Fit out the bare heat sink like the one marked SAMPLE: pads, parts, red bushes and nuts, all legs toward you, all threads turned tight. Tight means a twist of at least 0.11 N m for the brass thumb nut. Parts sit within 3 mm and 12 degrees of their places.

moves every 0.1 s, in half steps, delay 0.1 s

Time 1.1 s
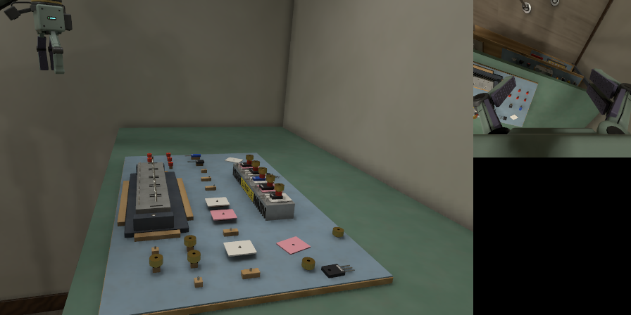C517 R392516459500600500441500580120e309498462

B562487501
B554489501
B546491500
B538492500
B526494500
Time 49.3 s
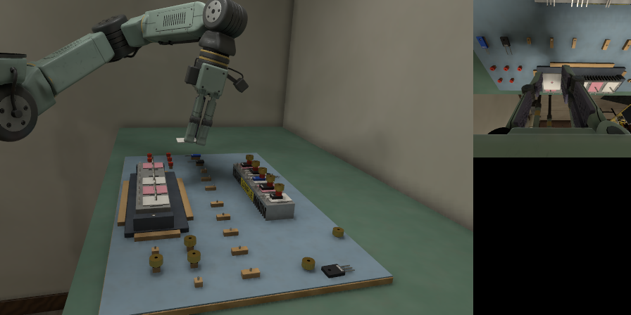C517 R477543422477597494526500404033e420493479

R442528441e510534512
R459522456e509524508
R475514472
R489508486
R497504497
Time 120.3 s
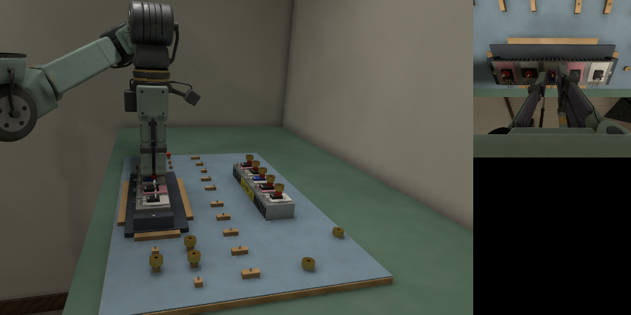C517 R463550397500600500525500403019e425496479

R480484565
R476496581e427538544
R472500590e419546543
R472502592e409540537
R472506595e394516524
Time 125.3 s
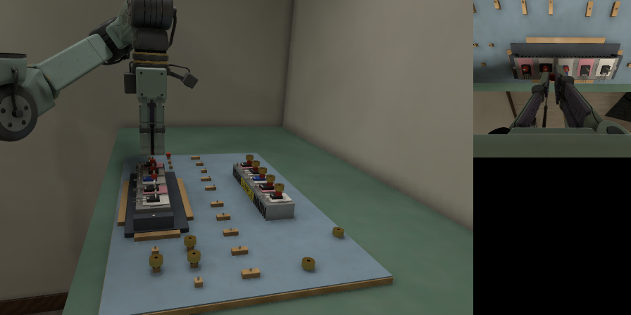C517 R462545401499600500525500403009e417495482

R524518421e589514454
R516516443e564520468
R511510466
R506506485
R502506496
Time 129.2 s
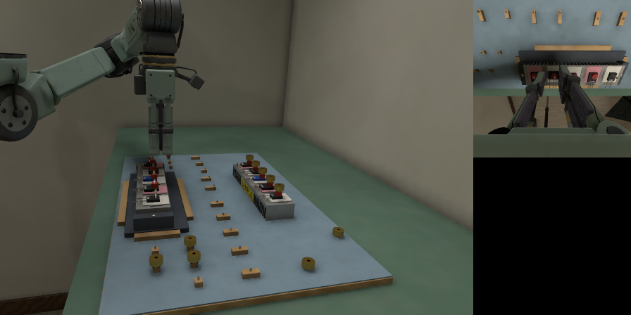C517 R463545412500600499525499403024e415504486

R487516598e400500519
R487524598e411518518
R487532598e415516512
R487538598e417510506
R487536598e426516504
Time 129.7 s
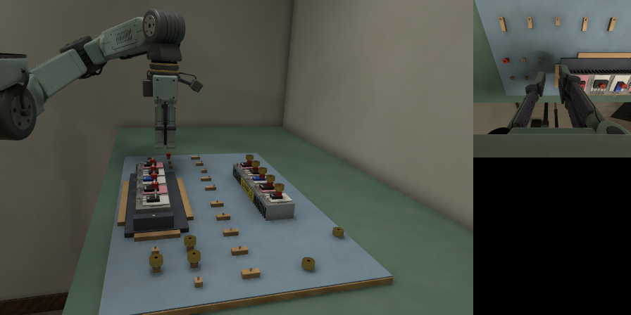C517 R460550439500600499525499403024e389507492

R488532593
R490530583
R492522560
R496512537
R498506517
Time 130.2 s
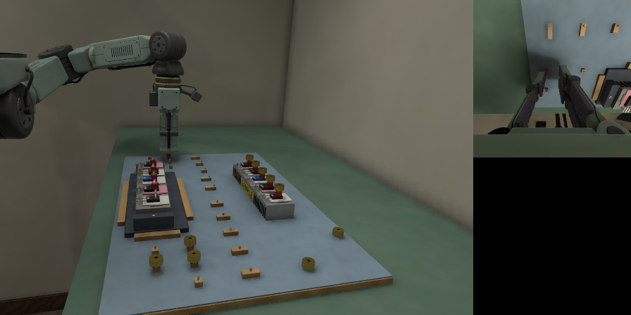C517 R458559461500600499525499403024e375513493

hold
R500502500
hold
hold
hold
R500508500
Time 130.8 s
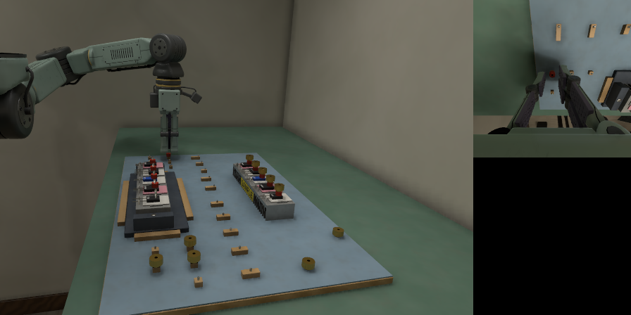C517 R457560463500600500525500403024e374514493

R499516498
R499518498
R500514500
R500508500
R500504500
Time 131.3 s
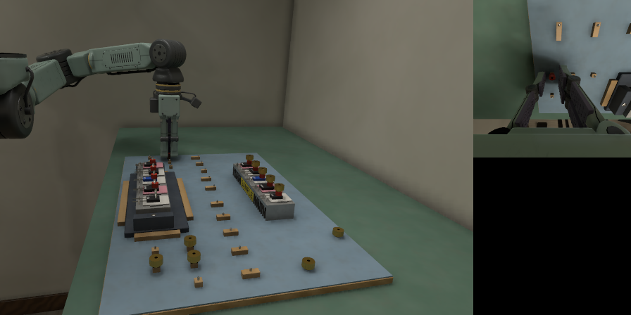C517 R457563463500600500526500403024e373515494

R500502500
R500502500500500500484
R500500500
hold
hold
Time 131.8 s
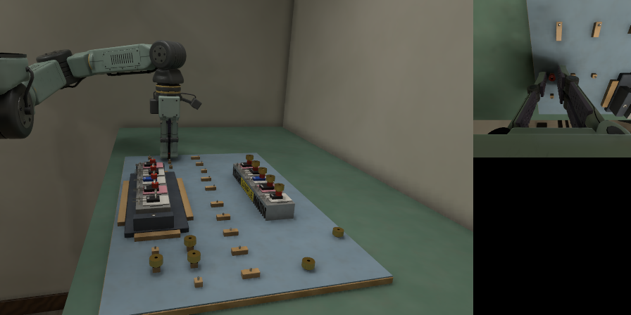C517 R457564463500600500526500403017e373516494

hold
hold
hold
R502494499499500498497
R502486496
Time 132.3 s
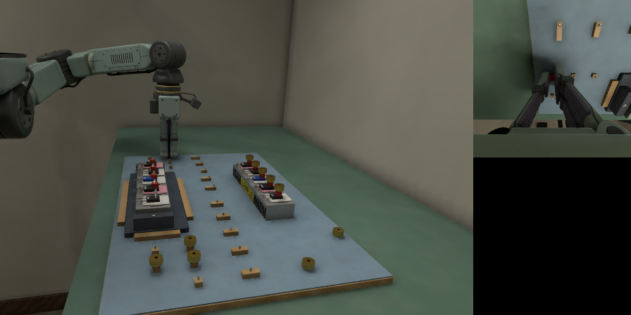C517 R457563463500600500526500403009e373516494

R502474483500500500500
R505466465
R509462441
R513464420
R515464408
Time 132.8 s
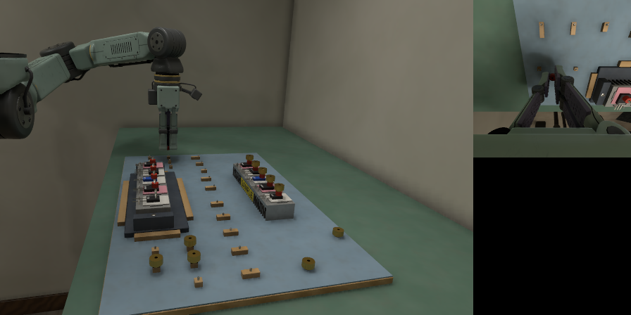C517 R458556454500600500526500403009e377511493

R516464402
R513464402
R515462401e572456480
R516464402e575458475
R516466402e577460471
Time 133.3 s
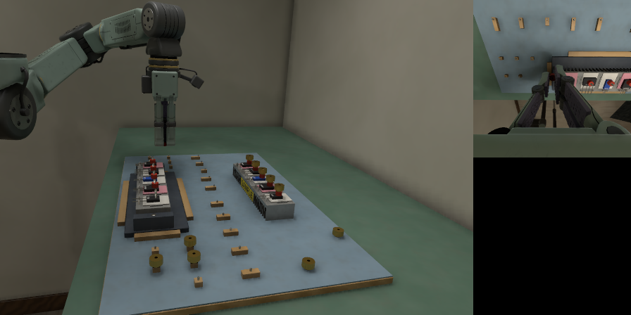C517 R462546428500600501525501403009e394498489

R515472401e593482471
R514482403e597496470
R514496403e604510467
R516506402e602508458
R516518399e607518451
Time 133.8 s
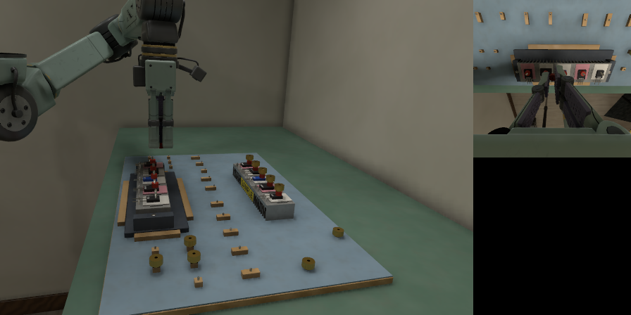C517 R465541401500600500525500403009e418493480

R516524405e596510443
R514526409e580504443
R512526416e580520443
R509520438e563526457
R507514461e537516473
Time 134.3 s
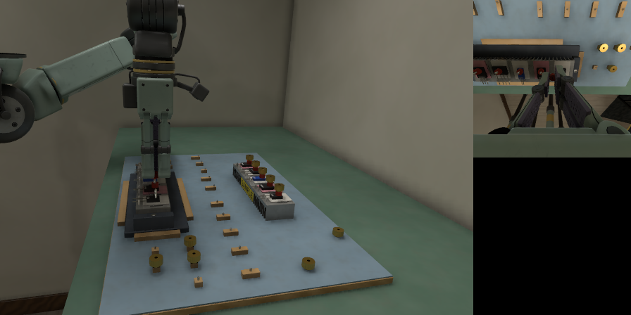C517 R469547377500600500525500403009e443496465

R503508485
R501504494
hold
hold
hold
R500504500
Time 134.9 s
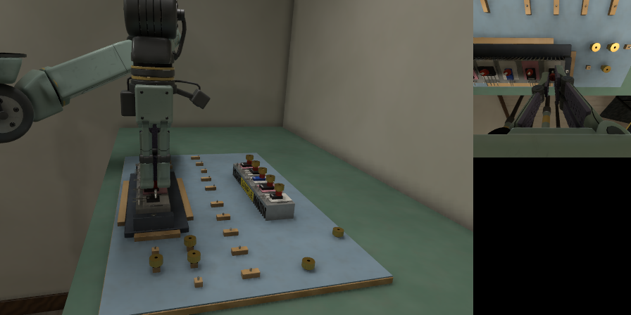C517 R469549374500600500526500403009e448498461

R501508502
R501510502
R501510502
R500512500
R500512500
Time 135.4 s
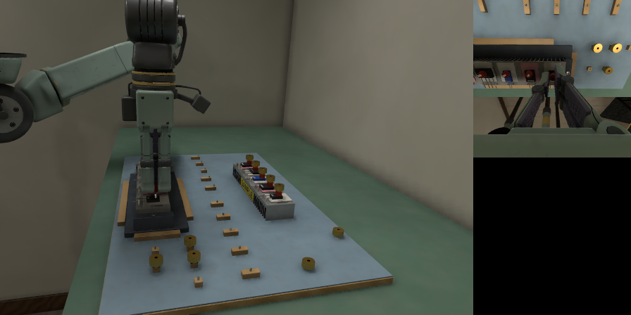C517 R469551374500600500526500403009e448499462

R500510500
R500510500
R500508500
R500506500
hold
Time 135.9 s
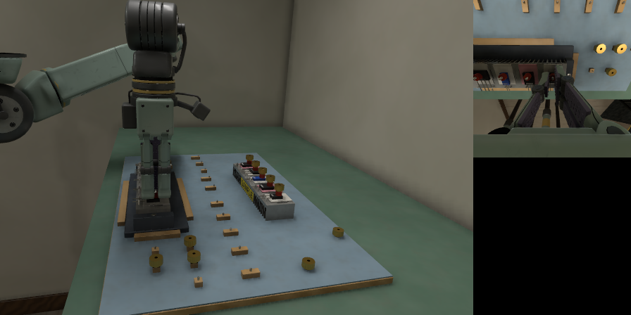C517 R469554374500600500525500403009e448500462

hold
R500502500500500500510
hold
hold
hold
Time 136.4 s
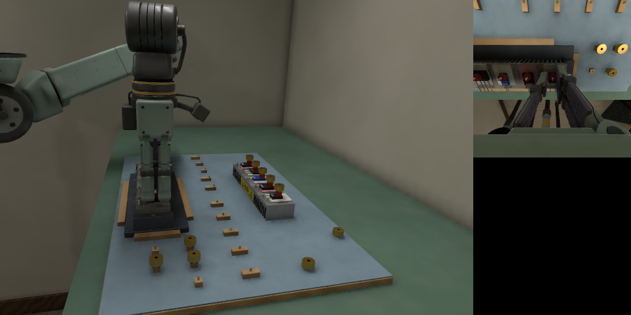C517 R469554374500600500525500403018e448500462

R500496500
R500486500
R502476499
R510466490
R520464476500500500508
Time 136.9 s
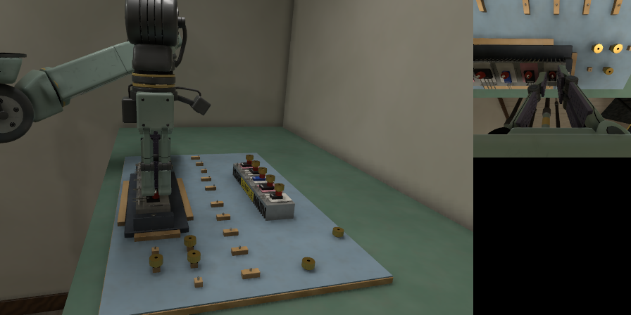C517 R470550374500600500526500403019e448499462

R536478458
R551498443
R558516435e550506431
R555530437e546514437
R542542450e538520451
